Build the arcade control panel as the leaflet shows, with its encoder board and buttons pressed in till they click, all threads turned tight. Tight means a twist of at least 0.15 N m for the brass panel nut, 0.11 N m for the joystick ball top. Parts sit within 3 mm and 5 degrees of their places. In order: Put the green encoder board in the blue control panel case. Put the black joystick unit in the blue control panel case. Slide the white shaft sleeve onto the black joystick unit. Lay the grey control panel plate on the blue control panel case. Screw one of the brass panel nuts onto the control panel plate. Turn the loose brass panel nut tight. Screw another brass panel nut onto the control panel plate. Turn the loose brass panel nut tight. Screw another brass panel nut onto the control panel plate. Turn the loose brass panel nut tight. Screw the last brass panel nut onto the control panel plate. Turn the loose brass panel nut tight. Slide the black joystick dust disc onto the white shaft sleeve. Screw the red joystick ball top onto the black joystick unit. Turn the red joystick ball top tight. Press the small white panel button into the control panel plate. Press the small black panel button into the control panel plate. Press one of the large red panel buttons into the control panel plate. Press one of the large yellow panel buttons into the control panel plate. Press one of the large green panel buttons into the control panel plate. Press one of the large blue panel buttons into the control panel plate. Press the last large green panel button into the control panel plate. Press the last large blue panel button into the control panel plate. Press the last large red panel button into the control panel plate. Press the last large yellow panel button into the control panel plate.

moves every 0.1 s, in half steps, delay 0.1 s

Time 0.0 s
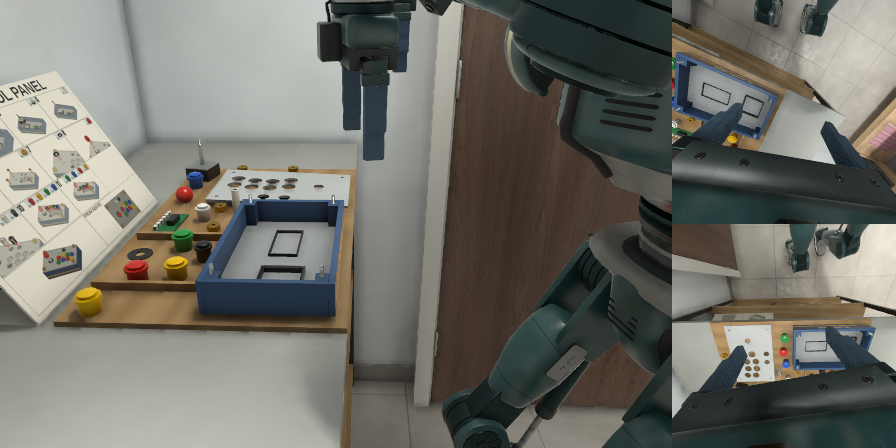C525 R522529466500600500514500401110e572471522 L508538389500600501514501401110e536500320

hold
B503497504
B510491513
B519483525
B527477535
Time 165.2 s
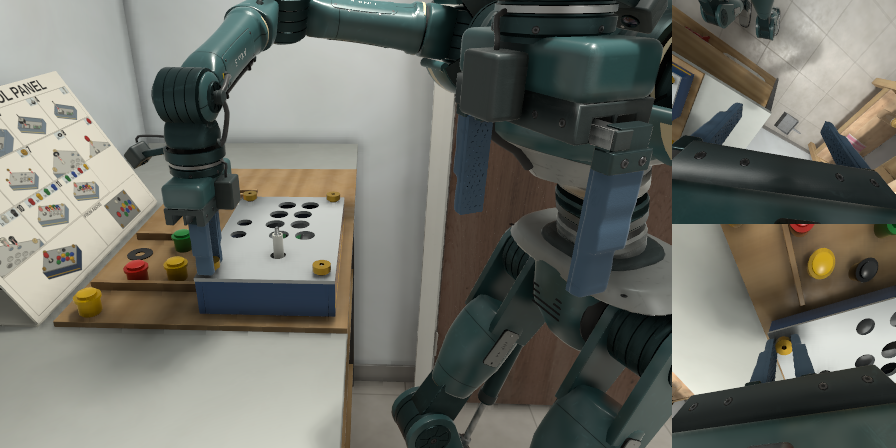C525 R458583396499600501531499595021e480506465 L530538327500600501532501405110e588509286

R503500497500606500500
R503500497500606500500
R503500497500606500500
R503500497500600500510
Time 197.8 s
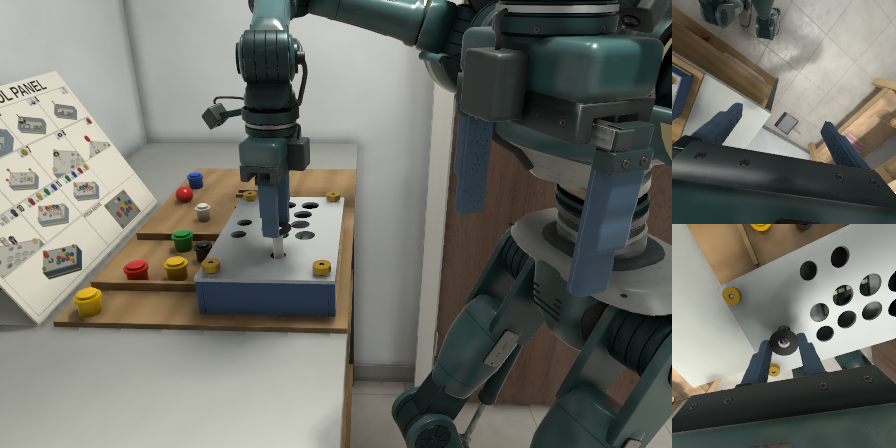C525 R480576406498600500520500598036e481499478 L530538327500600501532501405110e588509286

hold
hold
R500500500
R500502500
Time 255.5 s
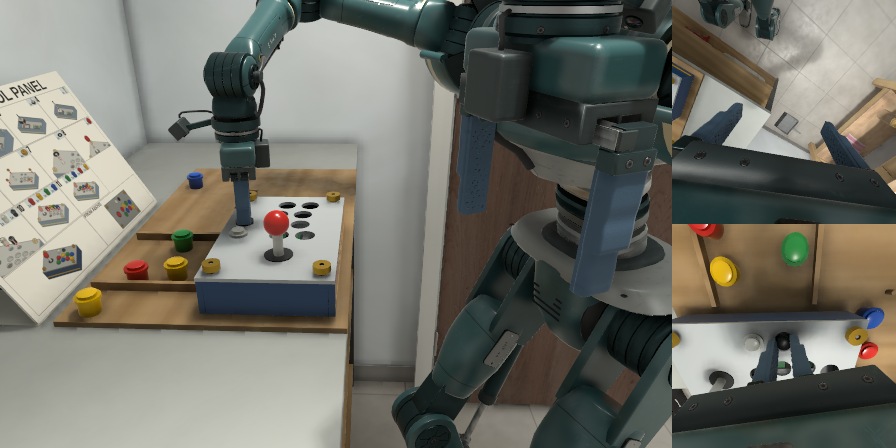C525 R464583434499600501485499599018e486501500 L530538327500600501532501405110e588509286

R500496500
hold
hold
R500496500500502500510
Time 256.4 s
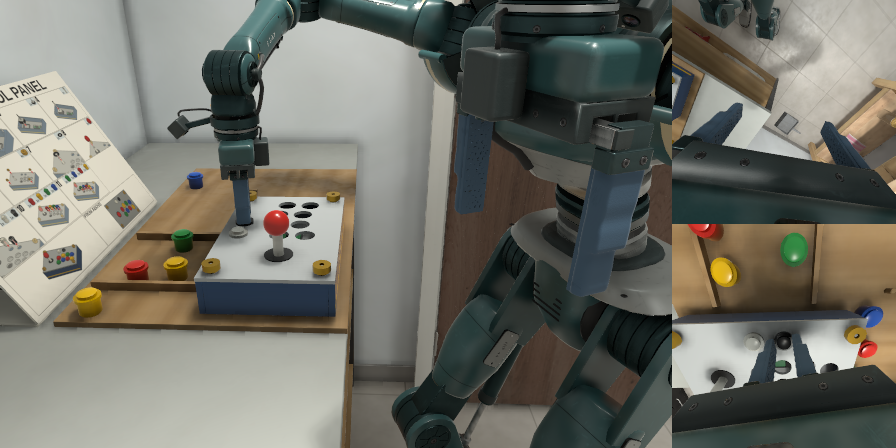C525 R464582434499600501486499599024e486501501 L530538327500600501532501405110e588509286

R500496500
R503490503500498500509
R508480521500494500500
R515472544500488500500
R523478570500480500500
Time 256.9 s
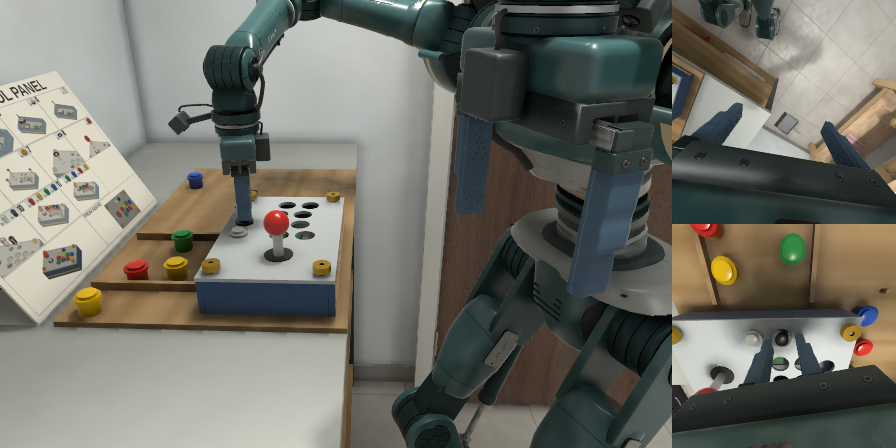C525 R465579437500600501483499599033e489500506 L530538327500600501532501405110e588509286

R531490587500476500500e550506583
R532498594500474500500e559514587
R532504592501474498500e564534587
R531520587501476498500e563550578
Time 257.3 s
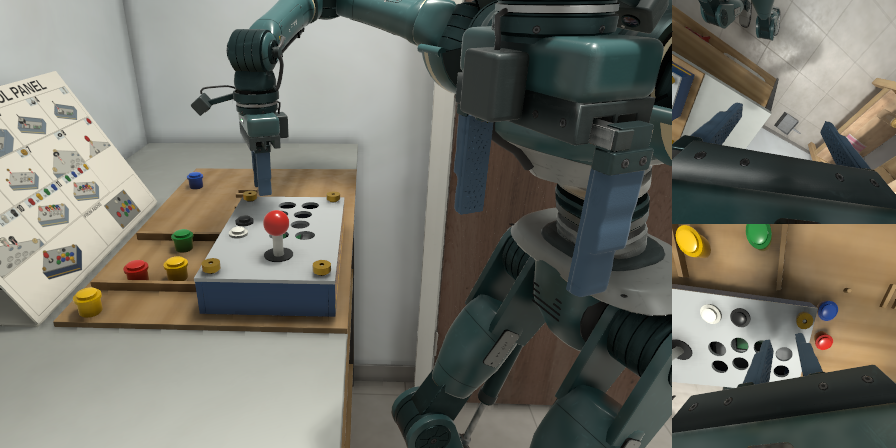C525 R471577455499600500466499594033e502504525 L530538327500600501532501405110e588509286

R528534579500478500500
R519536555500486500500
R511534529501492498500
R502520510
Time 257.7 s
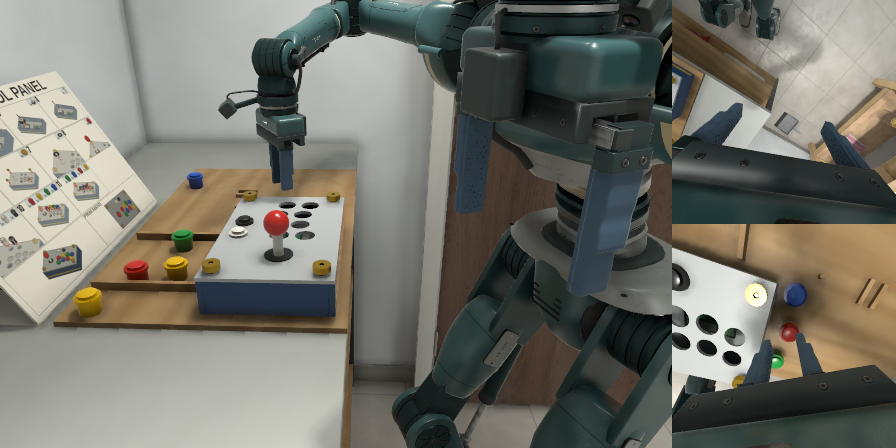C525 R476583470500600500453500588033e511512534 L530538327500600501532501405110e588509286

hold
R500500500
hold
R500502500
R500512500
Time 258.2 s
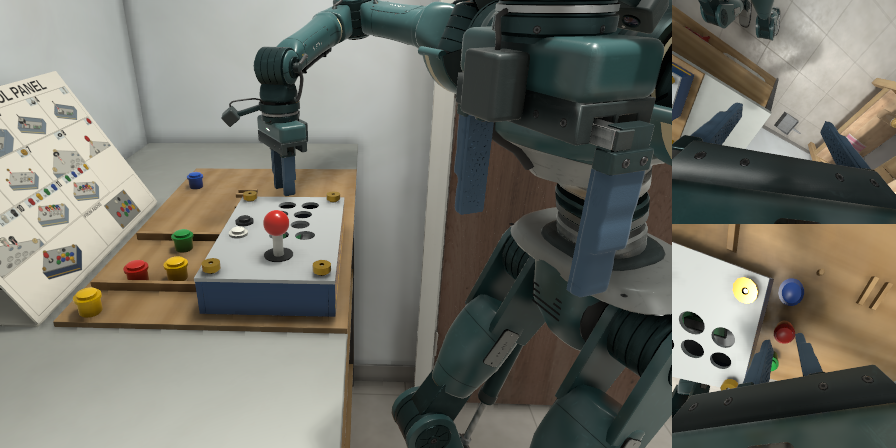C525 R476585470500600501452500588033e511512534 L530538327500600501532501405110e588509286

R499524502e496512498
R499530502502502501500
R497528501
R498516499
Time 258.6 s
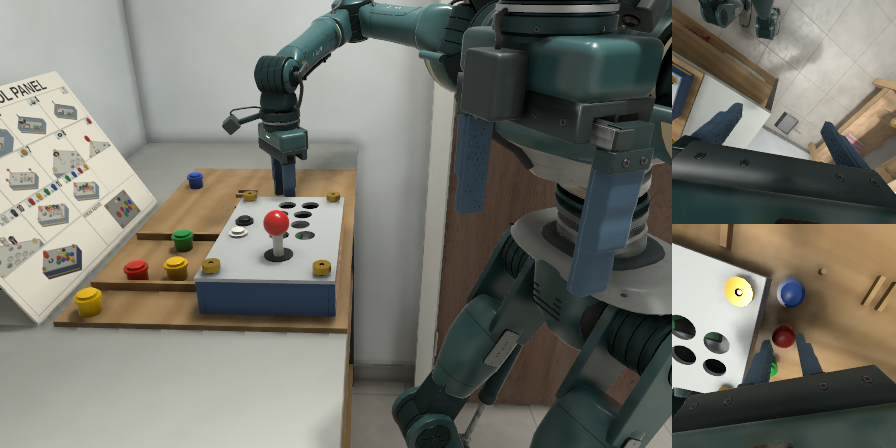C525 R476590471500600501453499588033e510514534 L530538327500600501532501405110e588509286

hold
hold
R502500501500500500467
hold
R500500500
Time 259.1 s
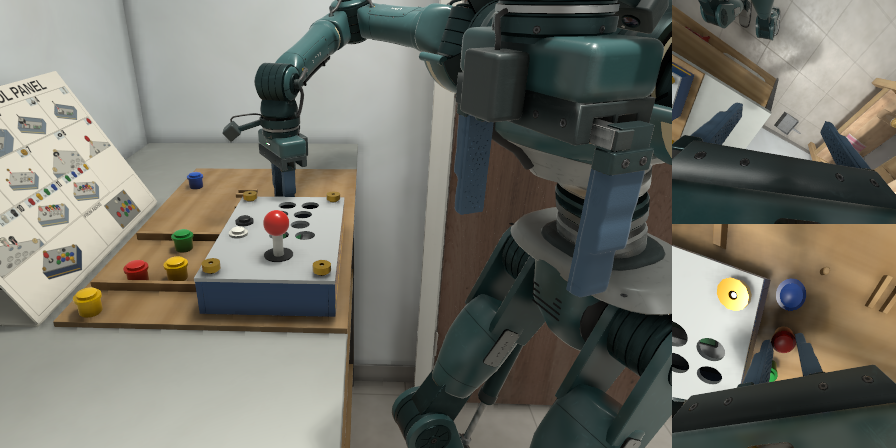C525 R476591471500600502453499588028e510514534 L530538327500600501532501405110e588509286

hold
hold
hold
R500490500
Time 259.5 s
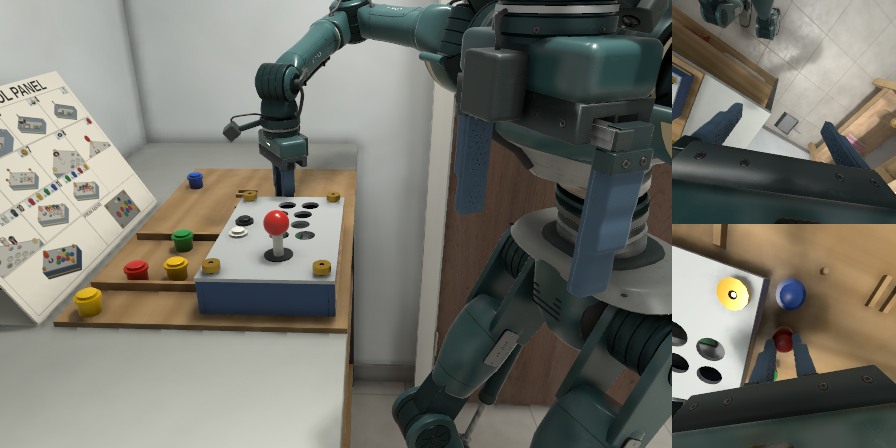C525 R476591471500600502453499588024e510514534 L530538327500600501532501405110e588509286

R501476498
R500446496
R500422487
R502426461
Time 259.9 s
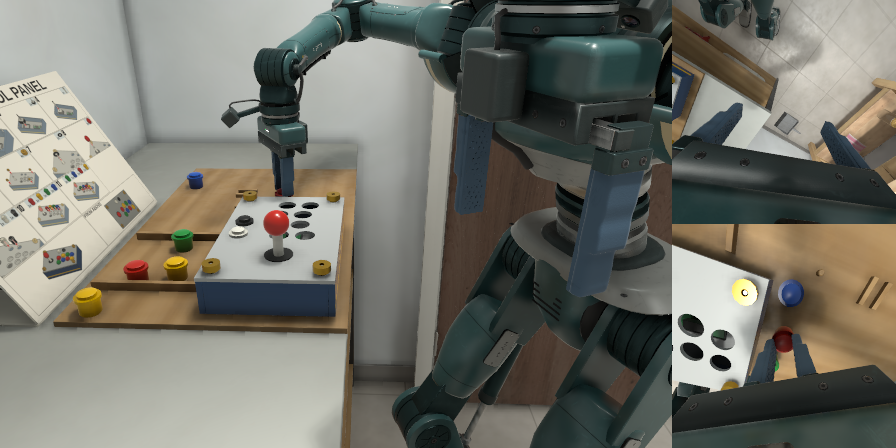C525 R476580469500600501453499588024e511512534 L530538327500600501532501405110e588509286

R503446435
R503472413e439462441
R505492399e431464424
R505500394e432472414
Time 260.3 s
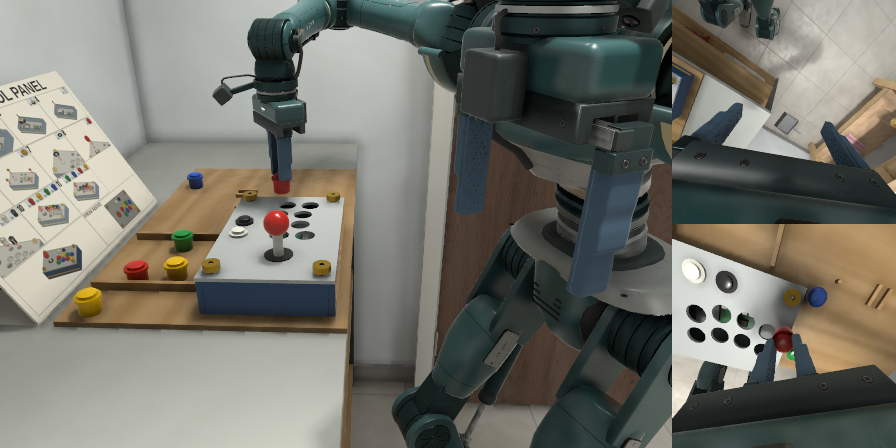C525 R477573452500600502453498588024e499505522 L530538327500600501532501405110e588509286

R505502394e439476408
R505500392
R505502399
R505506423
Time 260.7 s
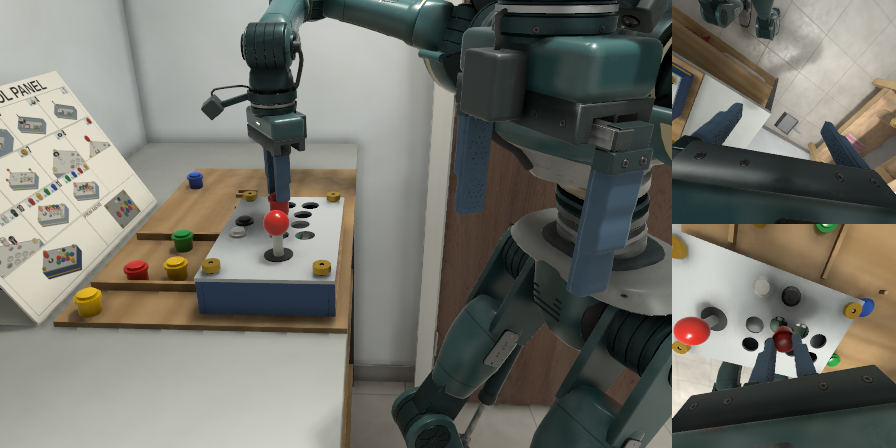C525 R478573429500600502453499588024e487501501 L530538327500600501532501405110e588509286

R503510451
R500506476
hold
hold
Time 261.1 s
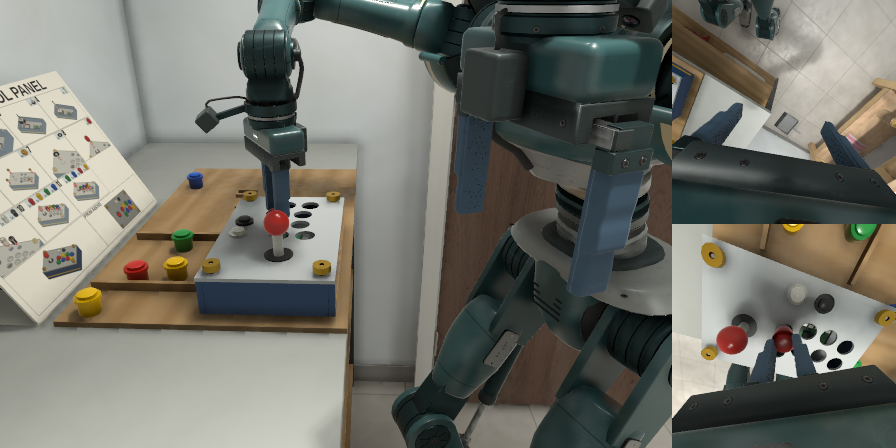C525 R478575422500600501453499588024e484501494 L530538327500600501532501405110e588509286

hold
R499506502
R499514502
R501522503
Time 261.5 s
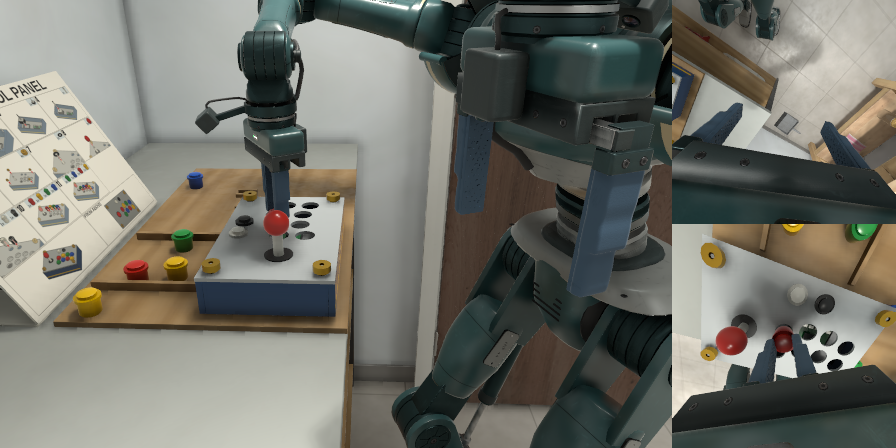C525 R478576422500600501453499588024e484502494 L530538327500600501532501405110e588509286

R500524500
R500518500
hold
hold
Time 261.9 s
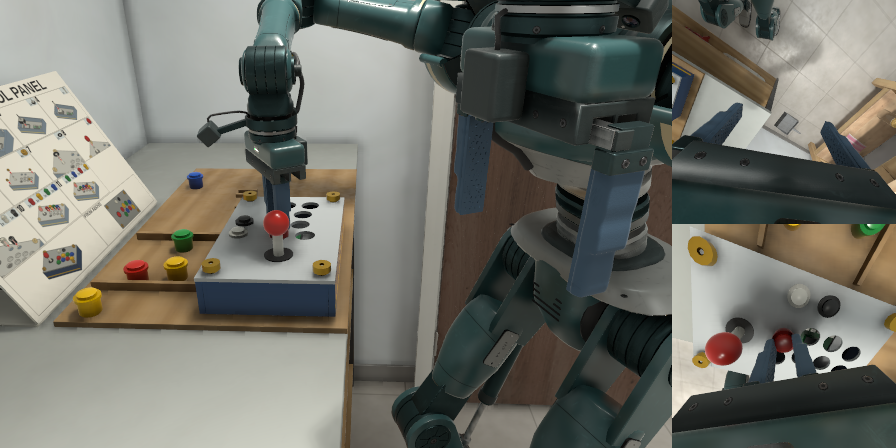C525 R478580422500600501453499588024e483504494 L530538327500600501532501405110e588509286

hold
R500508500
R500518500
R500524500
R500522500
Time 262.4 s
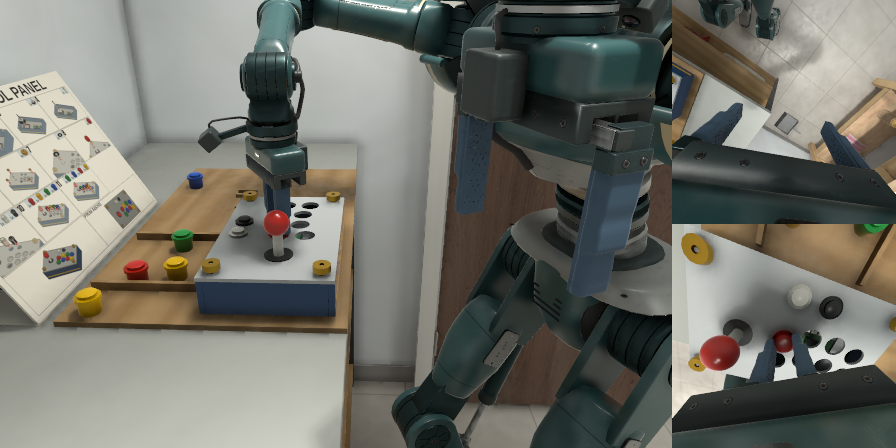C525 R478582422500600501453499588024e483505493 L530538327500600501532501405110e588509286

R500526500
R499534502
R499534502
hold
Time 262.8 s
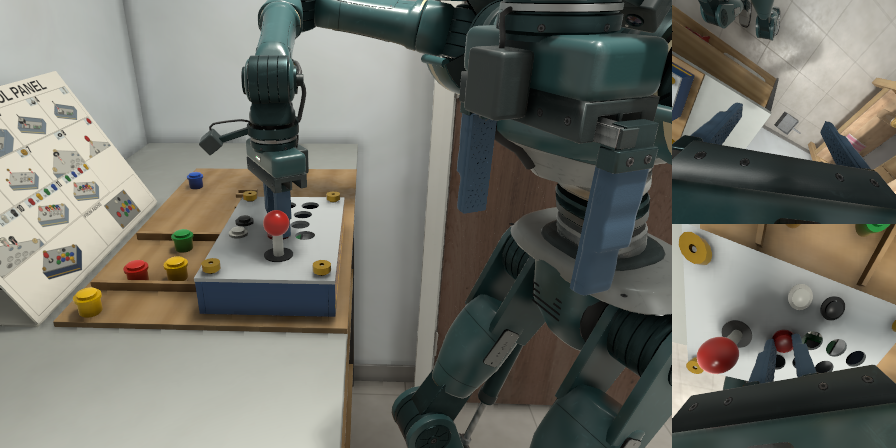C525 R478583422499600501453499588024e483505493 L531538327499600501532501405110e588509286

R499526502
R499514502e500496496
R499506502e501494498
R499496502
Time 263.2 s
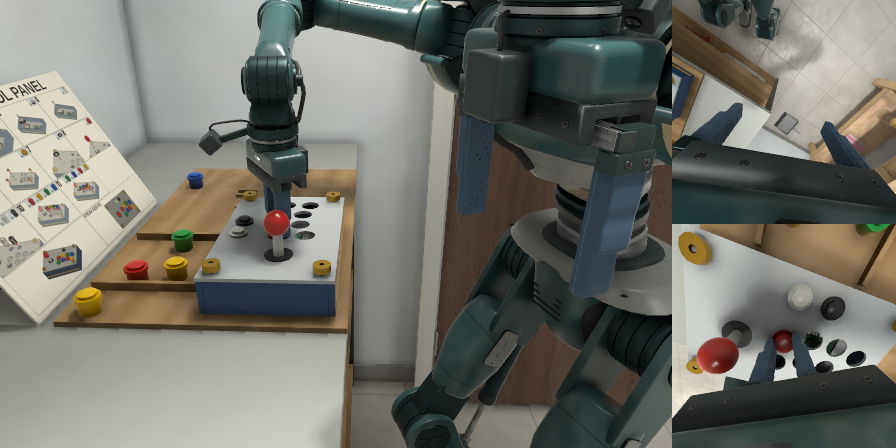C525 R478583422499600501453499588024e483504493 L530538327500600501532501405110e588509286

hold
R500494500
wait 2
R499494502500500500510
R499494502500500500507
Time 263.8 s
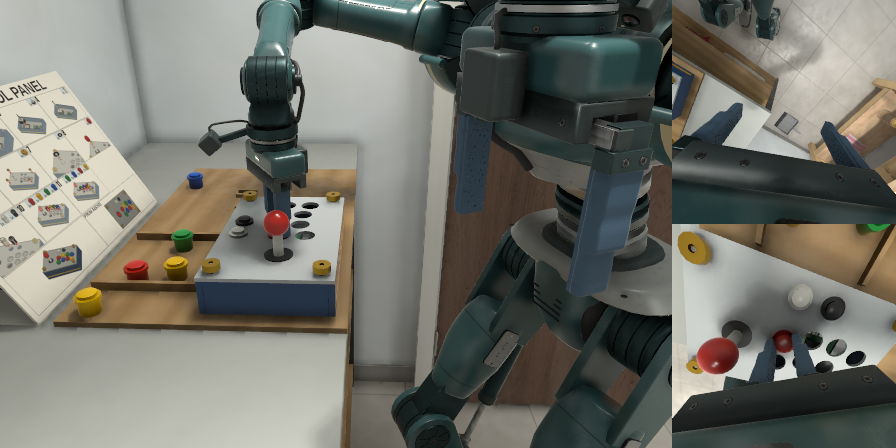C525 R478583422500600501453499588024e483504493 L530538327500600501532501405110e588509286

hold
hold
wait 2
R500498500
R498492499500498500503
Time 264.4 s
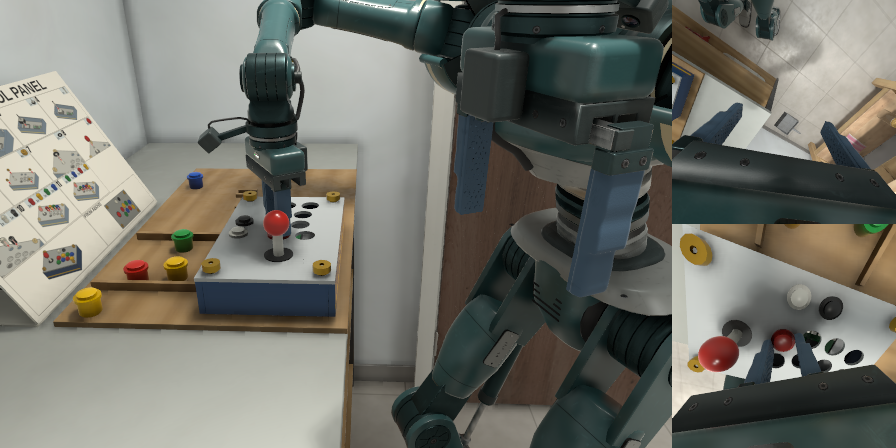C525 R478582422500600501453499588031e483504494 L530538327500600501532501405110e588509286

R480482495500496500500
R457474493500492500500
R431482488500486500500
R414496485500482500500
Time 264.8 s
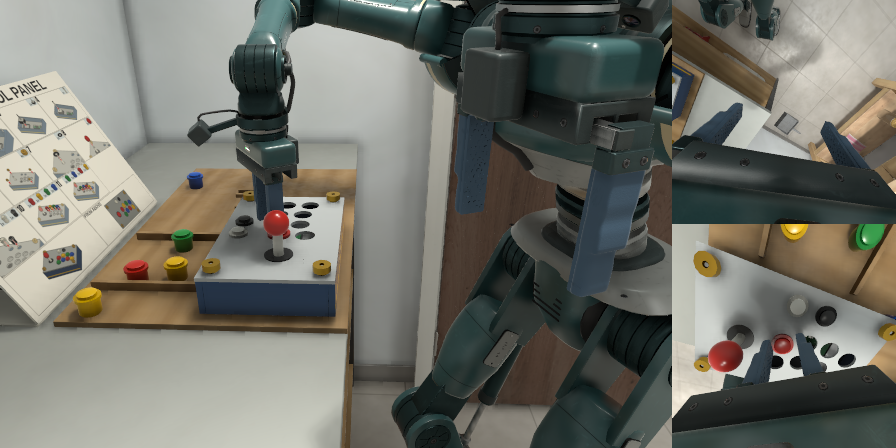C525 R472578421500600501449499586034e483503492 L530538327500600501532501405110e588509286

R406504483500482500500
R406508483499482502500
R410520485499482502500
R418532487500484500500
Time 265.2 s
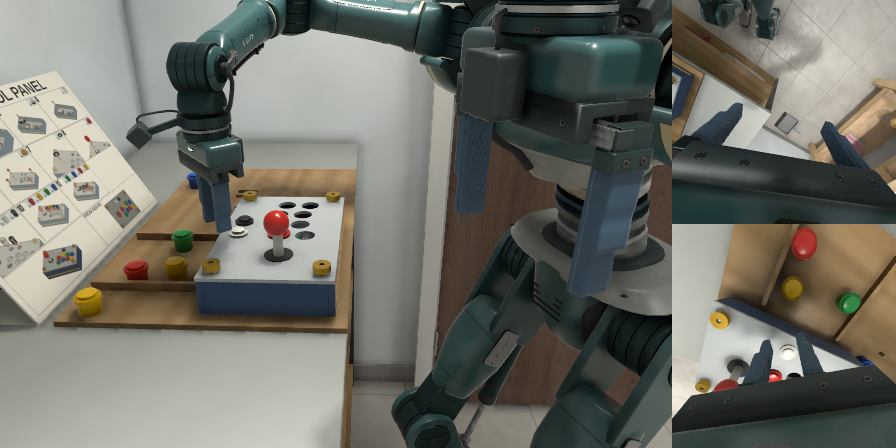C525 R452579418500600501438499579034e480508484 L530538327500600501532501405110e588509286

R441532488500488500500
R464526492499492502500
R482514496
hold
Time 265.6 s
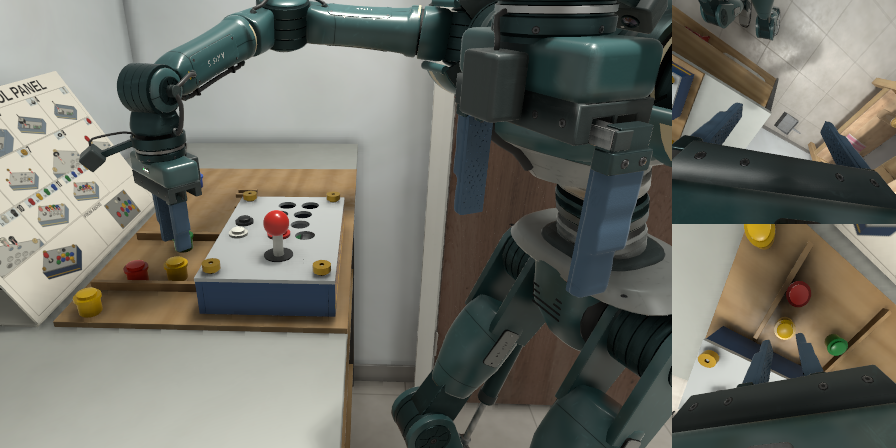C525 R441585416500600501432499573034e479512478 L530538327500600501532501405110e588509286

hold
hold
R500512500e501496498
R500526500
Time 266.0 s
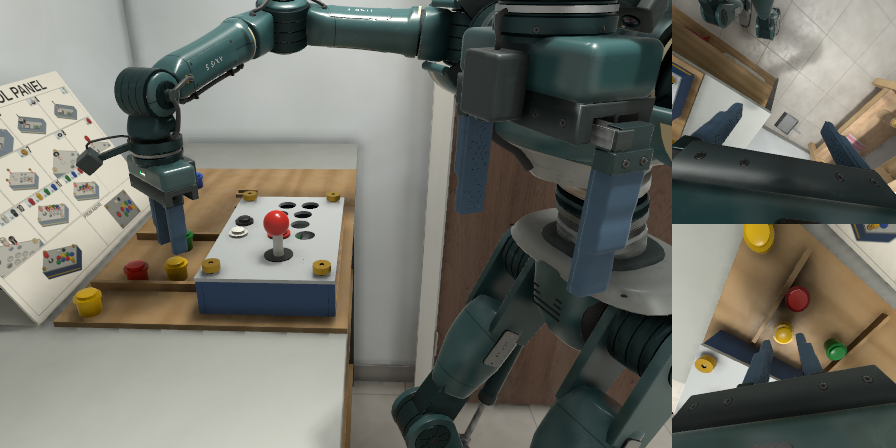C525 R440586416499600501432499573034e479512478 L530538327500600501532501405110e588509286

R501530498
R500528500
R500516500
hold
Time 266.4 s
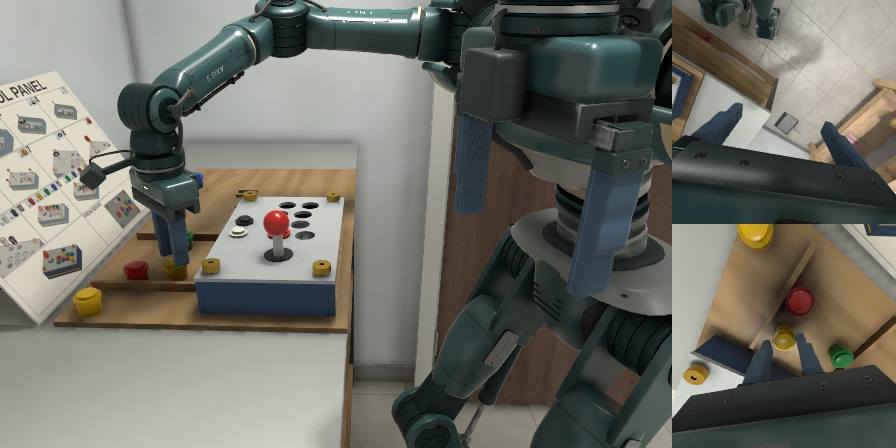C525 R440591416499600501432499573034e479514477 L530538327500600501532501405110e588509286

R500500500
R500500500500498500466
hold
hold
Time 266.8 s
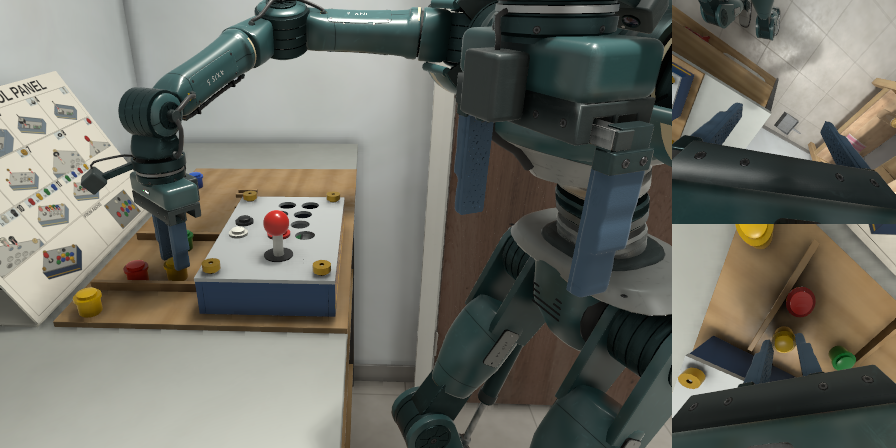C525 R441592416499600501431499573025e479514477 L530538327500600501532501405110e588509286

hold
hold
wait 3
R500486500
R504466502
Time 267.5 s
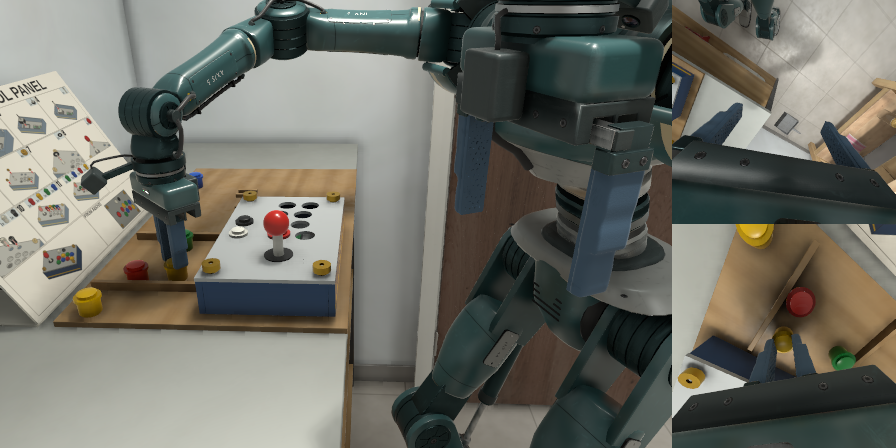C525 R440591416499600501431499573023e479514477 L530538327500600501532501405110e588509286

R516440508500496500500
R533424515500492500500
R553426524500486500500
R569440532501480498500
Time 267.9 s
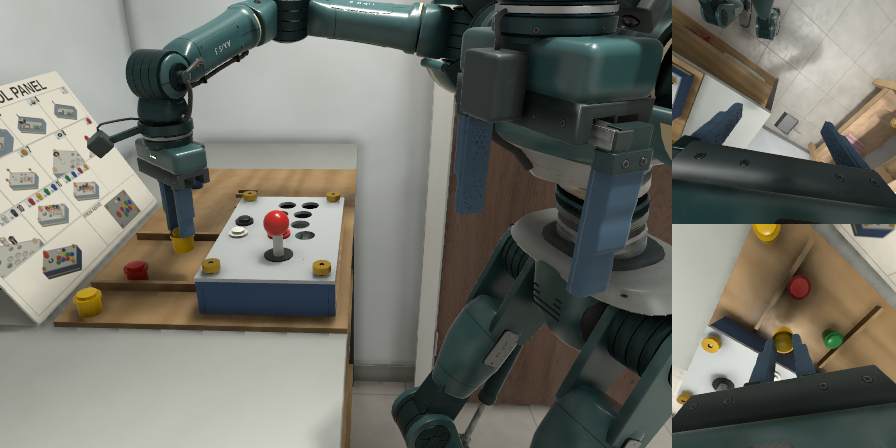C525 R447576419499600501427498569023e481506485 L530538327500600501532501405110e588509286

R580462537501476498500
R589480541501474498500
R593490543500474500500
R589496541501476498500e524490557
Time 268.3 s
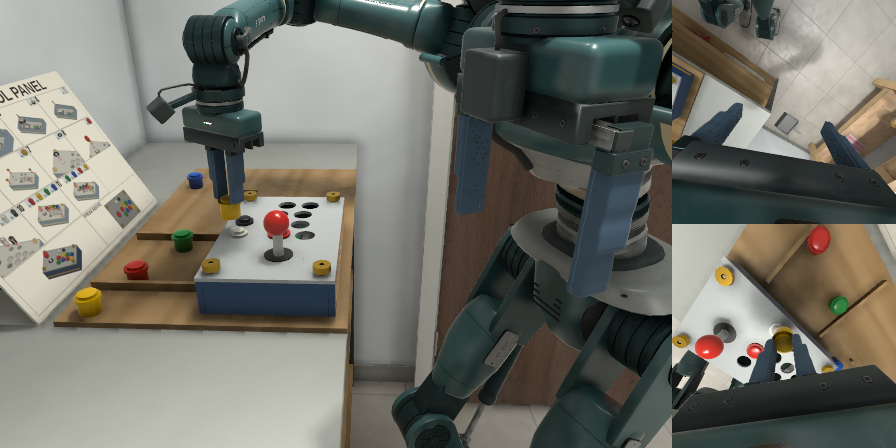C525 R465570427499600500416499554023e485502499 L530538327500600501532501405110e588509286

R567510531501482498500
R542524519501488498500
R520526509
R507520503
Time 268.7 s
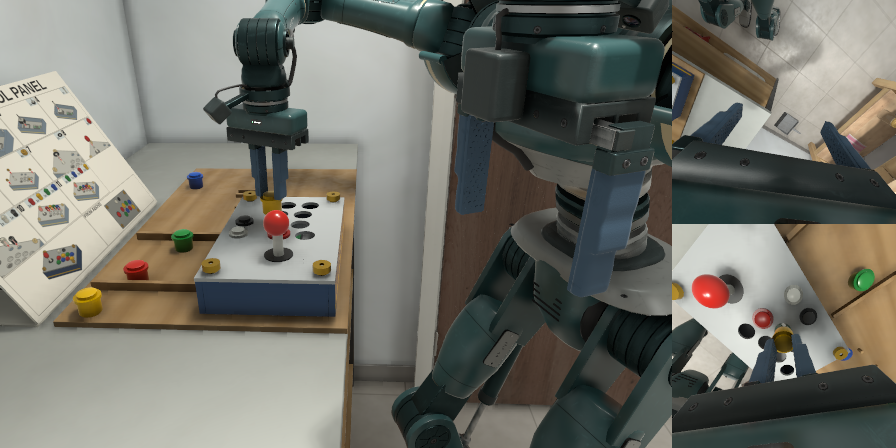C525 R476573432499600501411499546023e488503504 L530538327500600501532501405110e588509286

R500512500
hold
hold
hold
R501506498500498500500
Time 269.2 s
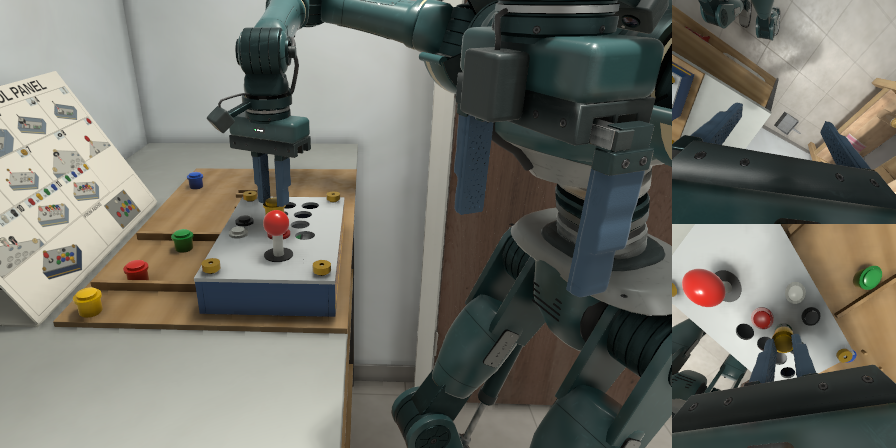C525 R476575432499600501411499546023e488504504 L530538327500600501532501405110e588509286

R499512497
R498520499
R499524502
R501518503
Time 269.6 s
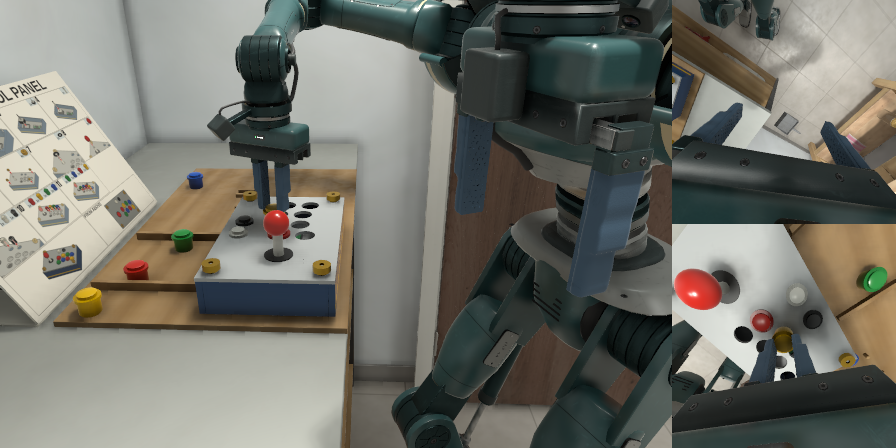C525 R476579432500600501411499545023e487505504 L530538327500600501532501405110e588509286

hold
R500500500
R500500500
R500502500
R500510500
R500518500
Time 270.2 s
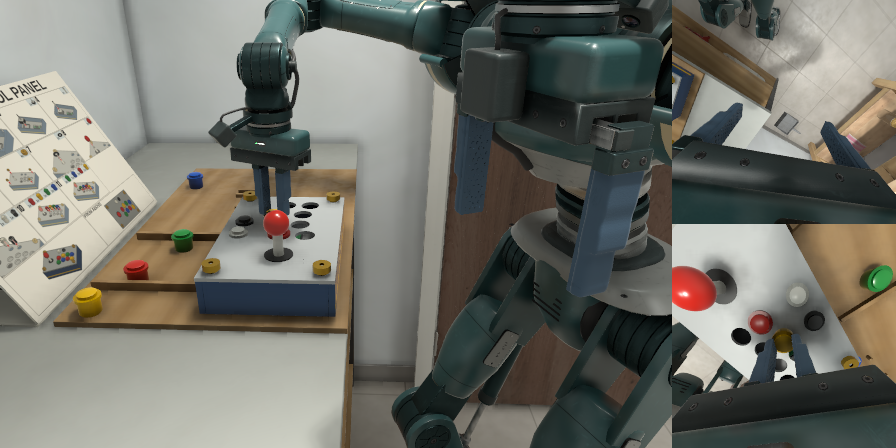C525 R476580432499600501411499545023e487506504 L530538327500600501532501405110e588509286

R500522500
R500522500
R500526500
R500534500
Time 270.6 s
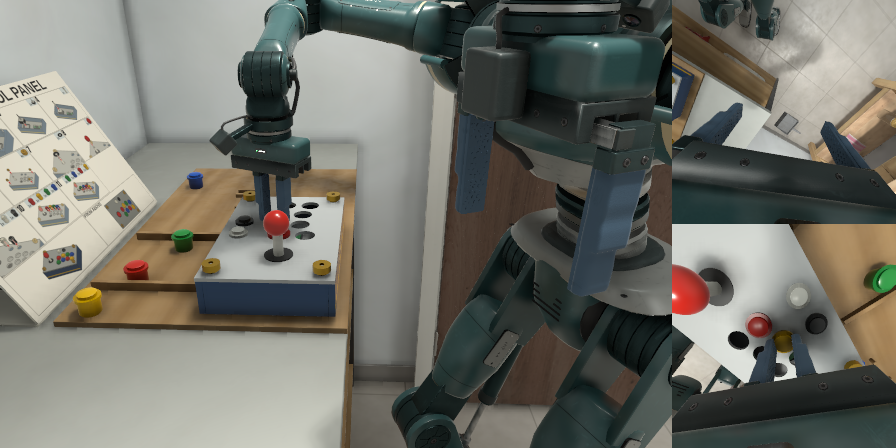C525 R476583432499600501411499545023e486507503 L530538327499600501532501405110e588509286

R500534500
hold
R500524500499500497500
R500514500
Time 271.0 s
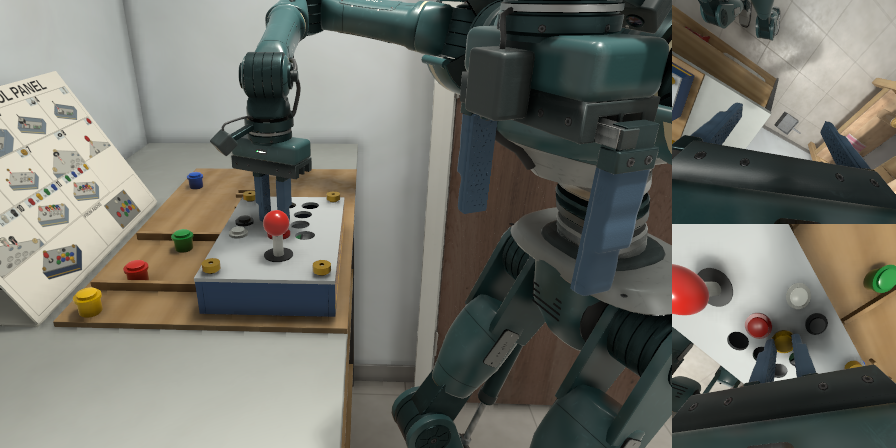C525 R476583432499600501411499545023e486507503 L531538327499600501532501405110e588509286

R500504500
R500496500
R500494500
hold
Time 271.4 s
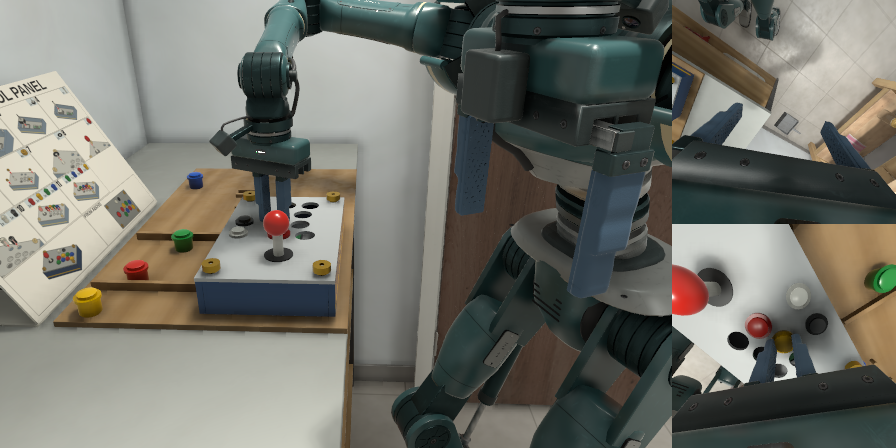C525 R476583432499600500411499545023e486508504 L530538327500600501532501405110e588509286

hold
R500494500500500500510
R500494500500500500507e501490498
hold
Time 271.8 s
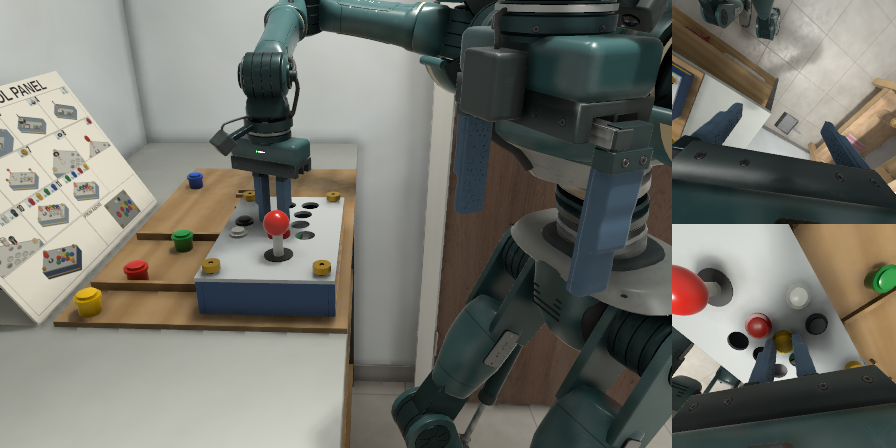C525 R476582432499600500411499545030e486507503 L530538327500600501532501405110e588509286

hold
hold
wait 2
R500498500
R503492503500500500503
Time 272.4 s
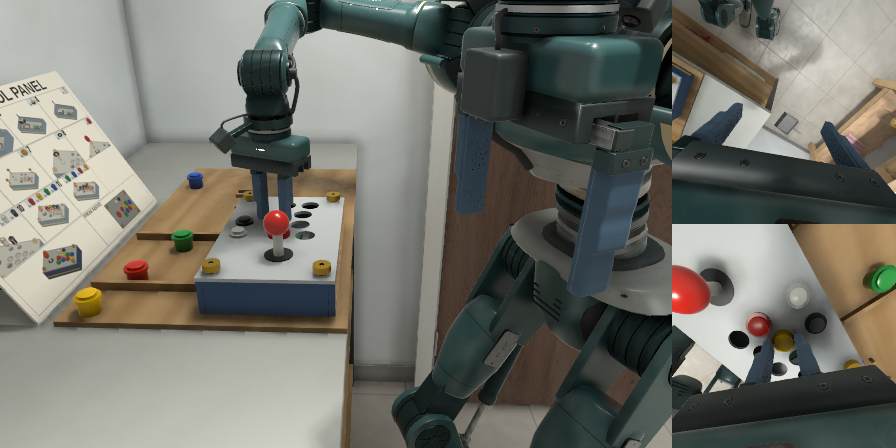C525 R476582432499600500411499545030e487506503 L530538327500600501532501405110e588509286

R509480519
R519474540
R528480564
R538492581
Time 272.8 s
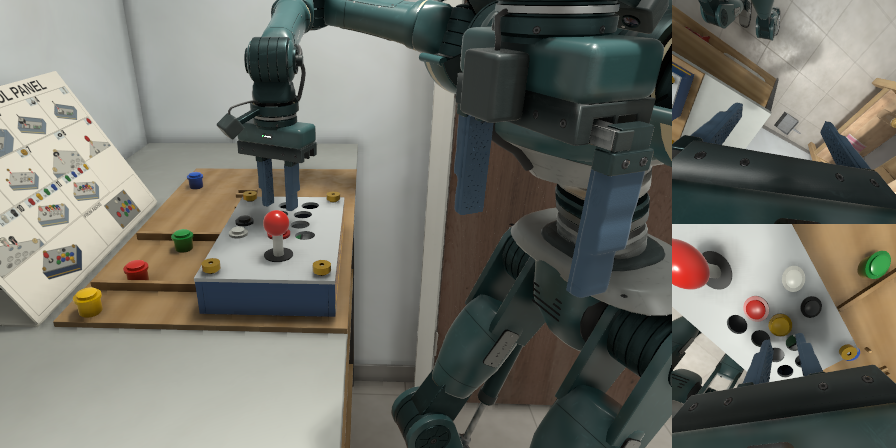C525 R479577440499600500411499545033e492505512 L530538327500600501532501405110e588509286

R540498589501500498500
R541500587
R539504586
R538510581
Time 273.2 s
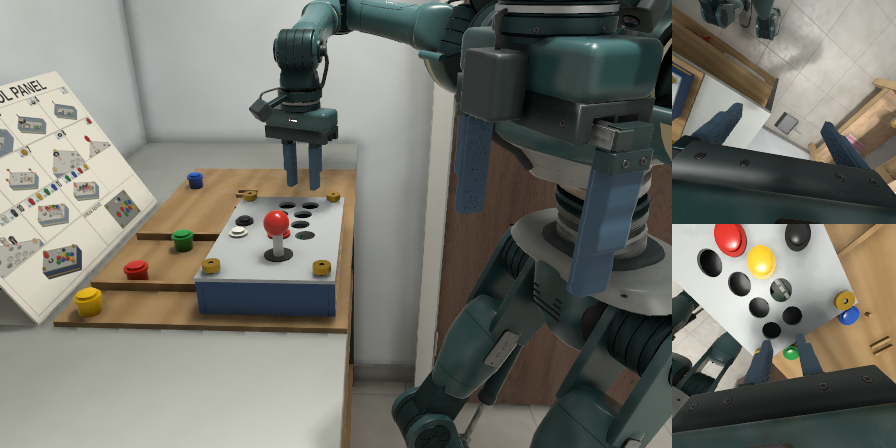C525 R488577459500600500411500545033e507511531 L530538327500600501532501405110e588509286

R529520557
R516524532
R505516513
hold
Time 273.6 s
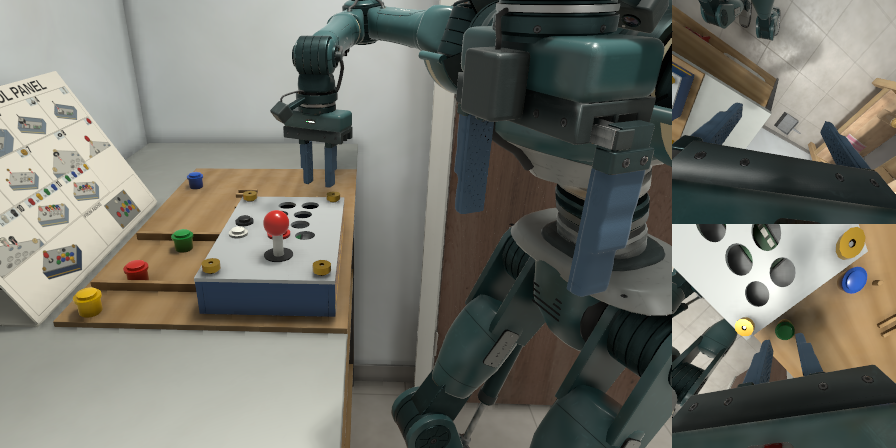C525 R492581467500600500411500545033e516515538 L530538327500600501532501405110e588509286

hold
hold
R500510500
R500520500
R500534500
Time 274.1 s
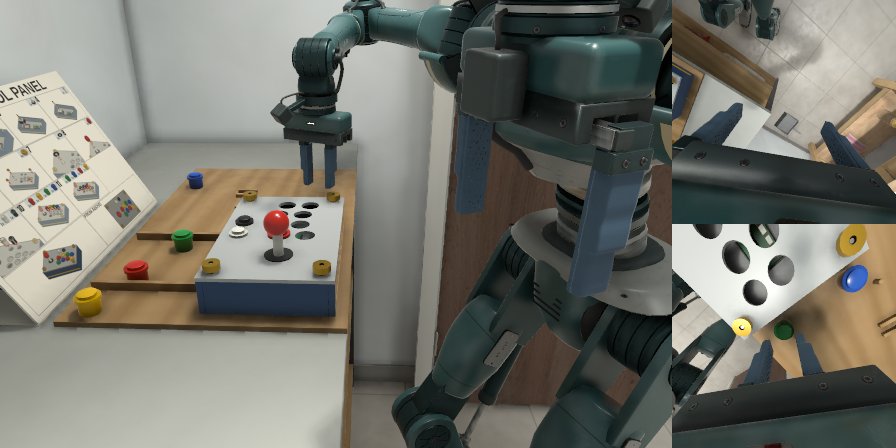C525 R492582467500600501411500545033e516516538 L530538327500600501532501405110e588509286

R498542499
R500538500
R500526500
R500512500e497496497
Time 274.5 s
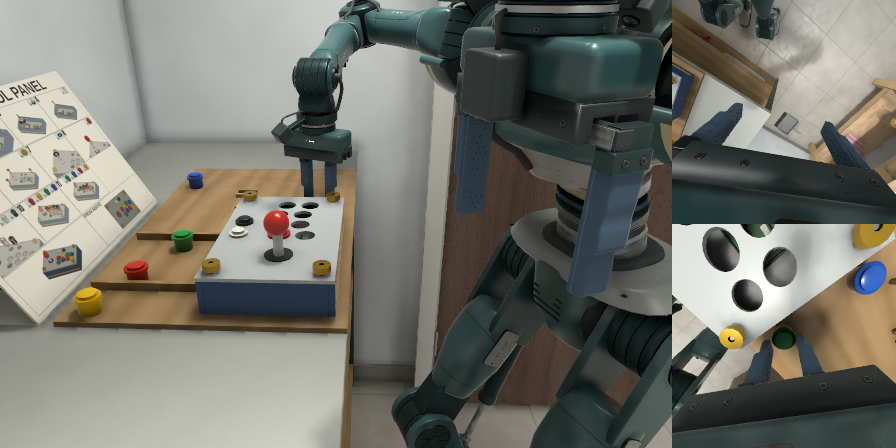C525 R493590468500600501411500545033e514517537 L530538327500600501532501405110e588509286

hold
hold
R500500500500502500467
hold
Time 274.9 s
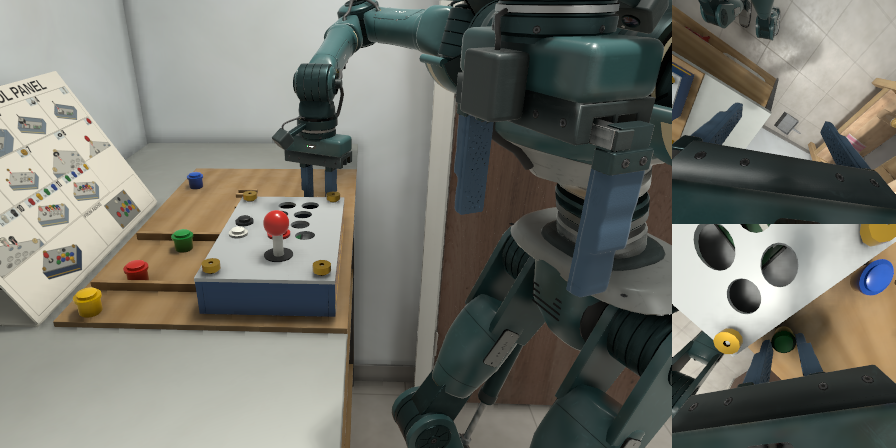C525 R492591468500600501411500545033e514516537 L530538327500600501532501405110e588509286

R500500500500500500500
hold
hold
hold
R500484500
